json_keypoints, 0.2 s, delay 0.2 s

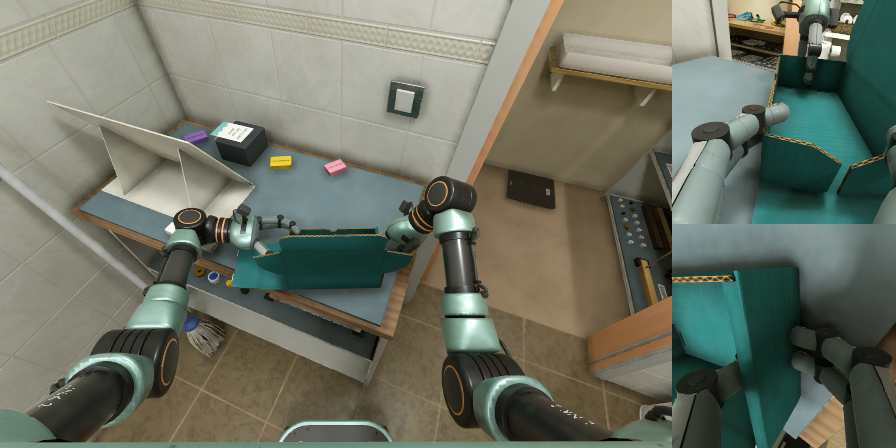R 507 -104 40, -1 49 -87, 1 -87 -49, 8, tips 0 -12 143, 12 13 144, -12 13 145. L 547 97 71, 3 -99 -17, -100 -4 5, 87, tips 0 91 136, 12 -4 145, -12 -22 150. Base. Head 0 52. Camera 122 -3 657, 62 0 -79, 0 -100 0
{"right": {"points": [507.6, -161.9, 144.9, 506.4, -91.4, 46.8, 506.7, -116.0, 33.2], "thumb": [0.0, -12.3, 143.3], "index": [11.5, 12.9, 144.5], "middle": [-11.5, 13.0, 144.8]}, "left": {"points": [544.2, 215.1, 90.7, 494.2, 95.0, 73.4, 600.5, 98.8, 67.8], "thumb": [0.0, 90.8, 135.6], "index": [11.5, -3.9, 144.6], "middle": [-11.5, -21.9, 150.0]}, "base": [0.0, 0.0, 0.000], "head": [-0.002, 0.908]}

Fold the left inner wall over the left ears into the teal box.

{"right": {"points": [509.2, -148.1, 145.2, 508.0, -90.1, 39.7, 508.4, -108.3, 31.5], "thumb": [0.0, 9.5, 130.4], "index": [11.5, -8.9, 134.5], "middle": [-11.5, -9.7, 134.6]}, "left": {"points": [549.7, 217.8, 87.5, 497.7, 98.9, 66.8, 604.6, 100.7, 64.7], "thumb": [0.0, 91.8, 134.6], "index": [11.5, -4.9, 144.6], "middle": [-11.5, -23.1, 150.0]}, "base": [0.0, 0.1, 0.000]}
